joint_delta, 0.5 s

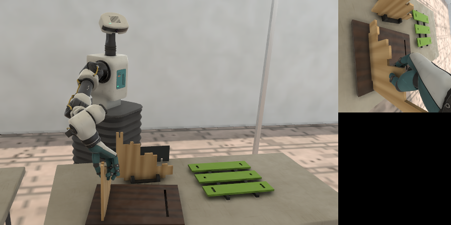R joints 47 54 53 64 -99 -108, 459 -631 168, 25 -30 -92, 23 94 -24, 14, tips 22 51 118, 21 74 126, 4 85 125, -11 46 110, -27 84 111. Torso joints 359. Base. Camera 1164 -1476 746, -44 85 -28, 88 47 5

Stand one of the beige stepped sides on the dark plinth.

R464506519518531498486t491516490i500483496m500500500r501492494l500500500
